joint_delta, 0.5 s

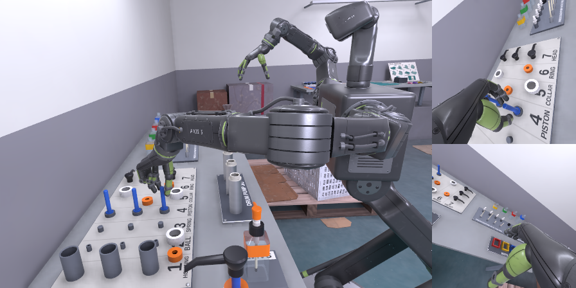R joints 21 118 23 113 116 -84 31, 328 -344 334, 0 0 -100, 100 0 0, 96, tips 15 -12 123, 21 106 124, 4 106 125, -13 107 122, -28 104 102. L joints 107 49 -110 90 95 -47 10, 576 215 75, -1 0 -100, -86 51 1, 29, tips 15 -25 125, 23 -68 126, 6 -69 126, -9 -40 66, -22 -39 60. Torso joints 342. Base. Camera 313 822 413, 16 -94 -31, -99 -15 -4

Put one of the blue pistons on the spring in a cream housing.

R499502501498501500499500 L528496491498522487495486t501492498i500504498m500503499r500500499l501500499 T499 B500500500
